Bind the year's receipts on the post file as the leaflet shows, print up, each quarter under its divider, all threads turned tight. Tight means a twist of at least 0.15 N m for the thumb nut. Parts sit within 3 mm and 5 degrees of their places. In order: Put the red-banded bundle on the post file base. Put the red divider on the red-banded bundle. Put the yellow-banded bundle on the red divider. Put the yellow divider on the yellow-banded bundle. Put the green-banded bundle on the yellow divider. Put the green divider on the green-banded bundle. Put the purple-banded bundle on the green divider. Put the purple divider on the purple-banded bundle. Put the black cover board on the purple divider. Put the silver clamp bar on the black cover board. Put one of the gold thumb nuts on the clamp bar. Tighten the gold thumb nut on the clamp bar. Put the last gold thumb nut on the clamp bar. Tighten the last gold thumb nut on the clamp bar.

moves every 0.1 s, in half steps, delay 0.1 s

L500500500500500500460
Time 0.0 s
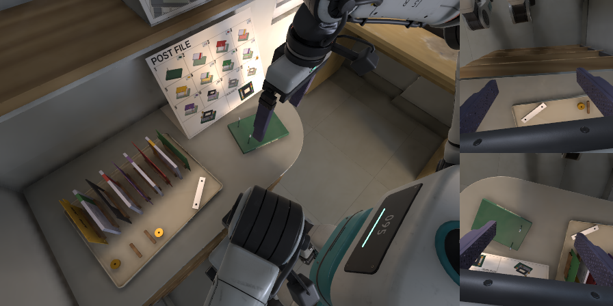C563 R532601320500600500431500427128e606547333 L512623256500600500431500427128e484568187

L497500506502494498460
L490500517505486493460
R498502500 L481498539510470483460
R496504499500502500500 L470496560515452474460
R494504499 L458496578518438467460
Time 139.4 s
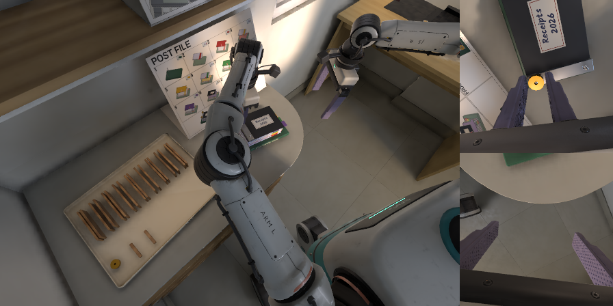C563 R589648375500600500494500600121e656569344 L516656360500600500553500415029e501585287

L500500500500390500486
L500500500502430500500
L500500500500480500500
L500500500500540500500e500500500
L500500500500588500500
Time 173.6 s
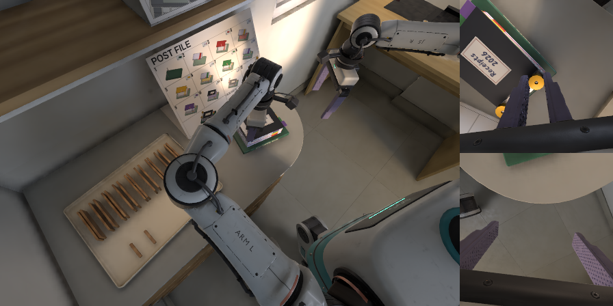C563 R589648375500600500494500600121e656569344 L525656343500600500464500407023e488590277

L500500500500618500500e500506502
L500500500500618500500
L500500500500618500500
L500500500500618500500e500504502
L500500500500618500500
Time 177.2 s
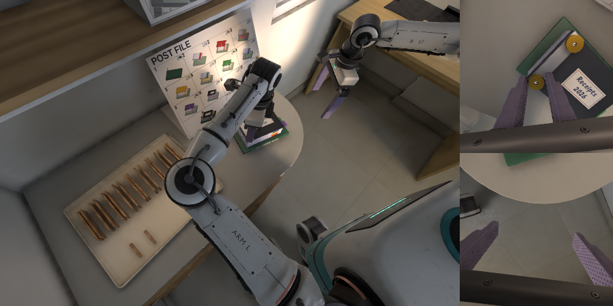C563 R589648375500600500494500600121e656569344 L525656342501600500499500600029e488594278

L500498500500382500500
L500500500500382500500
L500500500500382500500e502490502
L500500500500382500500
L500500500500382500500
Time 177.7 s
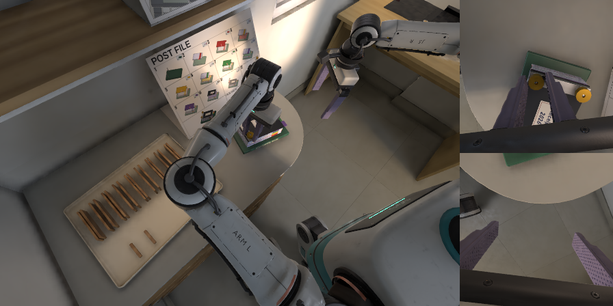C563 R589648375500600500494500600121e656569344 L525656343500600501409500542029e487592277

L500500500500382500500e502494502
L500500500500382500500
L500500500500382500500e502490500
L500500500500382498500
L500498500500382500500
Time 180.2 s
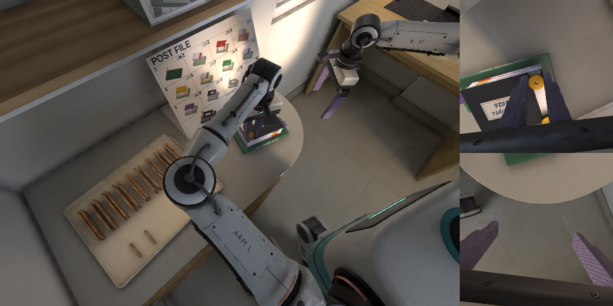C563 R589648375500600500494500600121e656569344 L525656343500600501401501487022e487592277

L500502500500612500500
L500502500500610500500e503502504
L500504500500610502500
L500504500500612502500
L500504500500612500500
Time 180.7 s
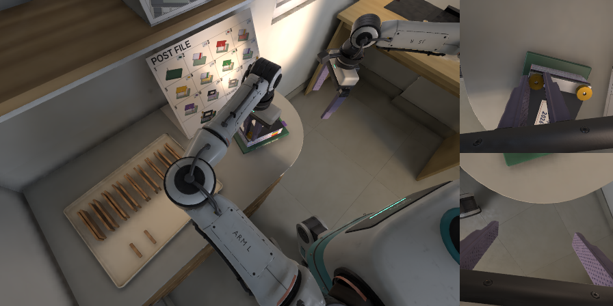C563 R589648375500600500494500600121e656569344 L525656343500600500440500580022e488594277

L500504500500610500500e500500500
L500504500500610500500
L500504500500612500500
L500504500500612500500
L500504500500612500500e500502500
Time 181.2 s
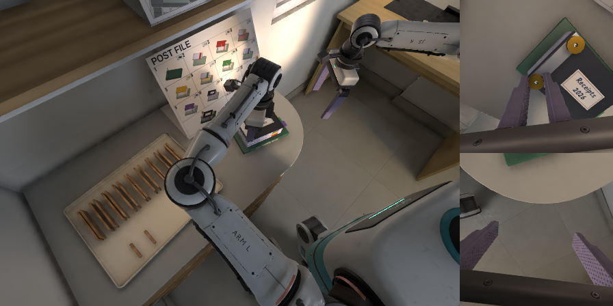C563 R589648375500600500494500600121e656569344 L525656343500600500538500592022e488595278

L500504500500612500500
L500504500500604500500
L500504500500566500500
hold
hold
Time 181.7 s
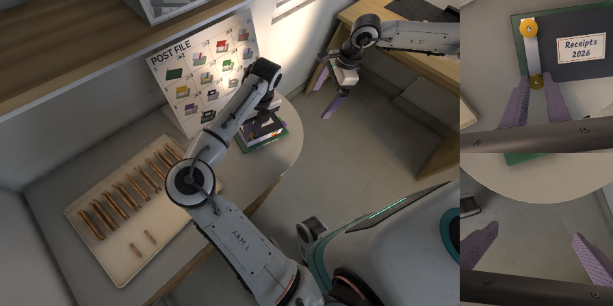C563 R589648375500600500494500600121e656569344 L525656343500600500589500545022e488596278

hold
L500504500500546500500
L500504500500592500500e500500500
L500504500500608500500
L500504500500602500500
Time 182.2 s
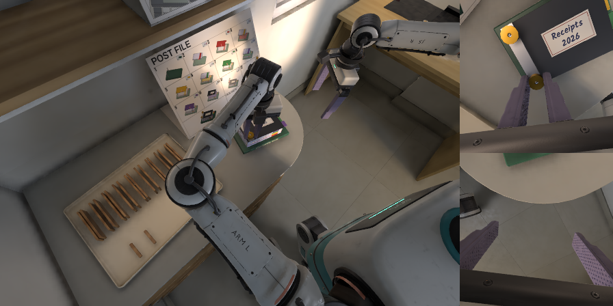C563 R589648375500600500494500600121e656569344 L525656343500600500600500494025e488596278

L500504500500566500500
L500502500
hold
hold
L500502500500500500510
L500502500500500500506
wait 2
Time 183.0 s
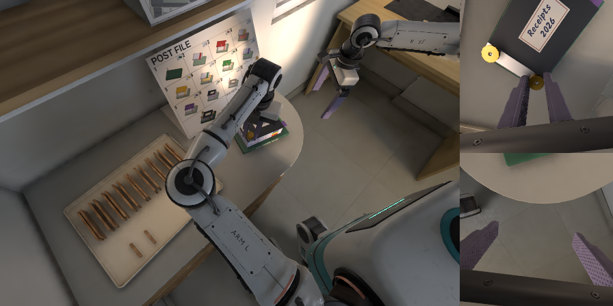C563 R589648375500600500494500600121e656569344 L525656343500600500594500465024e488597278

hold
L500500500
L500500500500476500500
L500498500500432500500e500490498
L500498500500402500500
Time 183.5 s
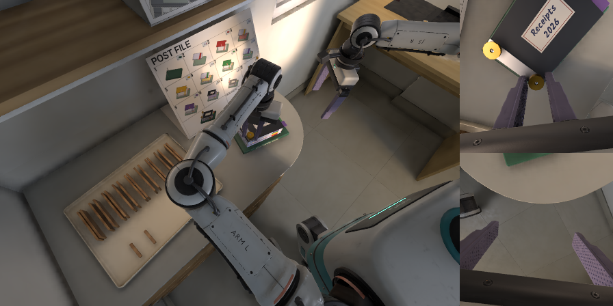C563 R589648375500600500494500600121e656569344 L525657342500600500599500488030e488596278

L500498500500394500500
L500500500500394500500
L500500500500394500500e500494500
L500498500500394500500
L500498500500392500500
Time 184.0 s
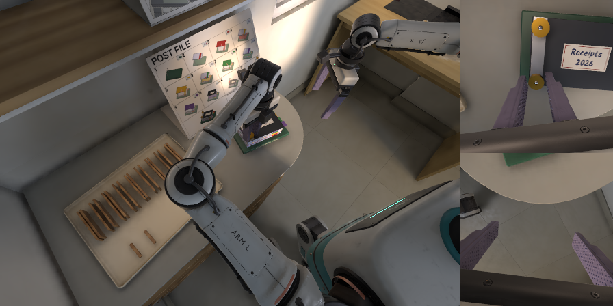C563 R589648375500600500494500600121e656569344 L525656343500600500563500578030e488595278

L500500500500392500500e502492502
L500500500500394500500
L500498500500394500500
L500500500500392500500
L500500500500416500486e502492502
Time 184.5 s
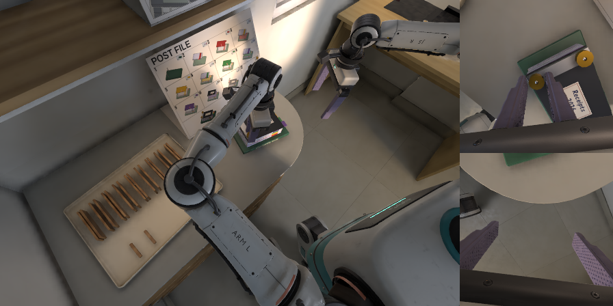C563 R589648375500600500494500600121e656569344 L525656343500600500466500594030e487594277

L500500500500458500500
L500500500500512500500
L500502500498566500500
L500502500498598500500
L500502500500608500500e500506502
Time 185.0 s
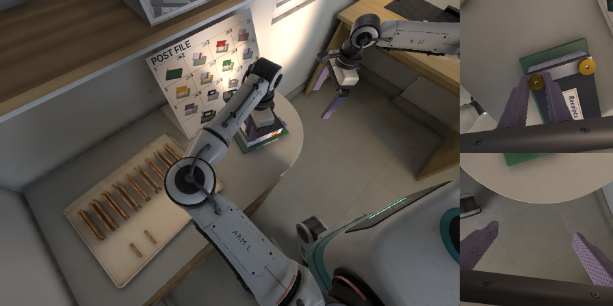C563 R589648375500600500494500600121e656569344 L525656343500600500490500600023e488594278

L500502500500608500500
L500502500500608500500e500502500
L500502500500610500500
L500502500500610500500
L500502500500584500490
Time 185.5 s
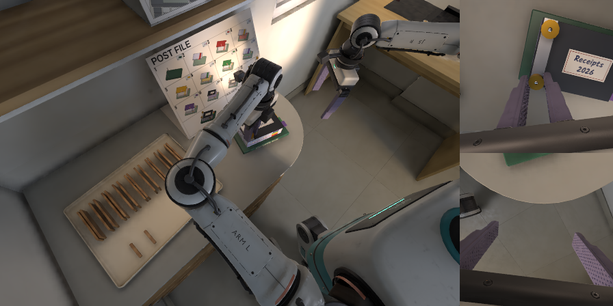C563 R589648375500600500494500600121e656569344 L525656343500600500580500560025e488596278

L500502500500542500490
hold
hold
hold
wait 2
L500502500500546500500e500496500
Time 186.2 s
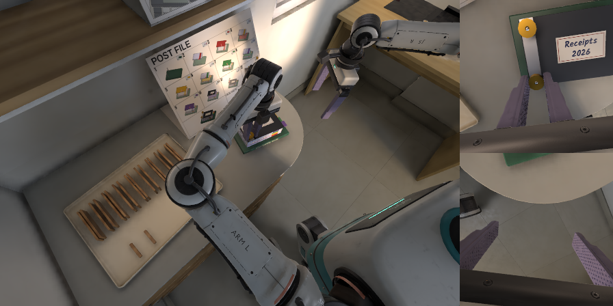C563 R589648375500600500494500600121e656569344 L525656343500600500589500545024e488596278

L500502500500590500500
L500500500500606500500
L500500500498600500500e500500498
L500500500500564500500
L500500500500524500500
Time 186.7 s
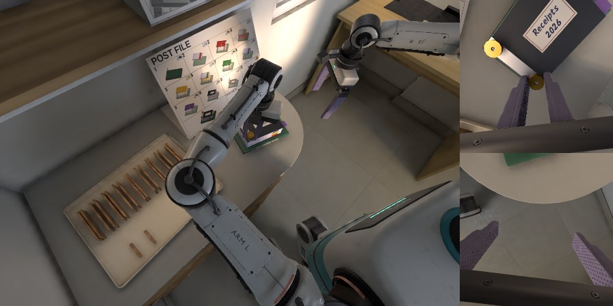C563 R589648375500600500494500600121e656569344 L525656342500600500595500467024e488596278

hold
hold
L500500500500500500516
hold
hold
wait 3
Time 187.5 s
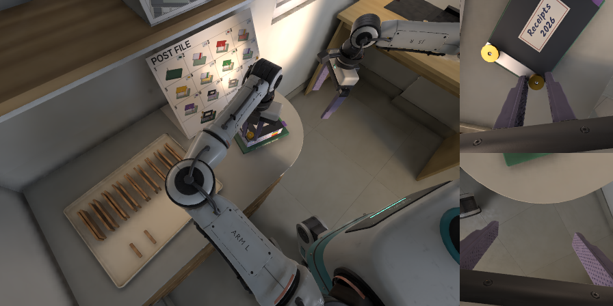C563 R589648375500600500494500600121e656569344 L525656342500600500594500465040e488596278

L500498500
L500490500
L500480498
L490468489
L478458475
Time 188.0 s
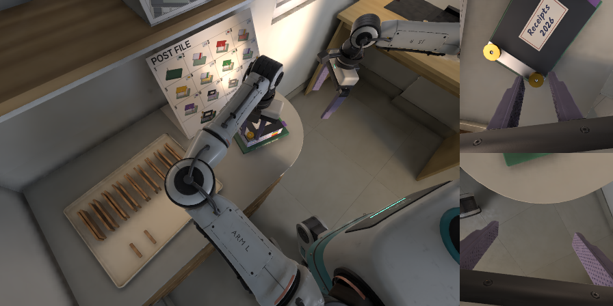C563 R589648375500600500494500600121e656569344 L524652342500600500594500465040e487594277

L464452458
L455448447
L450448442
L450448444e466476444
L457454449
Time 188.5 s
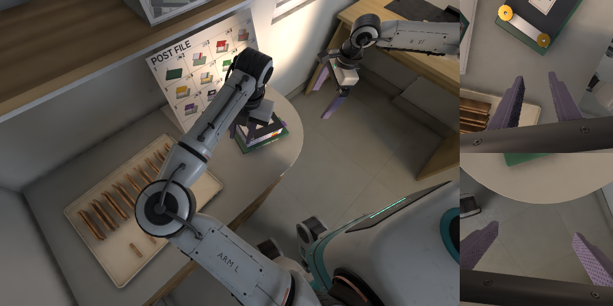C563 R589648375500600500494500600121e656569344 L512638328500600501594501465040e477589264

L464462456
L474474469
L485484482
L493492493
hold
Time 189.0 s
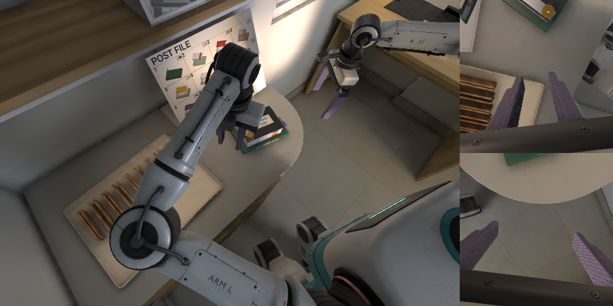C563 R589648375500600500494500600121e656569344 L506632321500600500594500465040e474587257

hold
hold
hold
hold
hold
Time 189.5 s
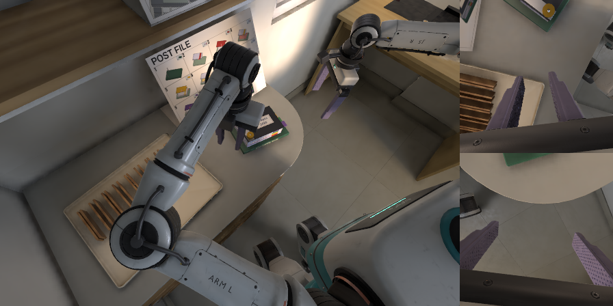C563 R589648375500600500494500600121e656569344 L506632321500600500594500465040e474587257

hold
hold
hold
hold
hold
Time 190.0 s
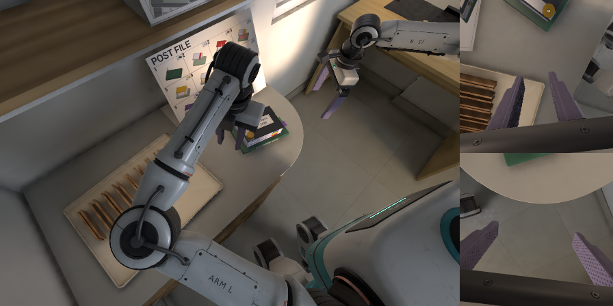C563 R589648375500600500494500600121e656569344 L506632321500600500594500465040e474587257

done
